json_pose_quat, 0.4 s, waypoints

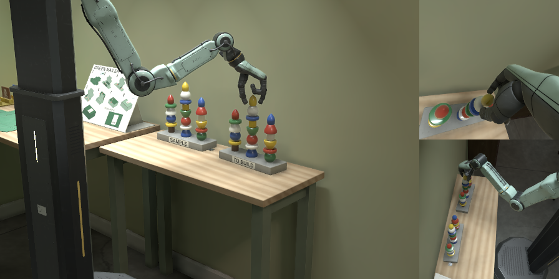R 563 -372 264, -1 0 -100, 70 -72 -1, 25, tips 19 26 149, 20 87 150, 8 53 88, -13 48 79. Camera -1238 -1545 738, 76 59 -28, 61 -79 0
{"arm": {"position": [0.563, -0.372, 0.264], "rotation": [0.001, -0.926, -0.376, 0.006], "gripper": 0.025, "thumb": [0.019, 0.026, 0.149], "index": [0.020, 0.087, 0.150], "middle": [0.008, 0.053, 0.088], "ring": [-0.013, 0.048, 0.079]}}

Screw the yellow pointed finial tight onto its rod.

{"arm": {"position": [0.563, -0.373, 0.263], "rotation": [-0.001, -0.777, -0.629, 0.001], "thumb": [0.018, 0.026, 0.149], "index": [0.020, 0.086, 0.150], "middle": [0.008, 0.053, 0.089]}}
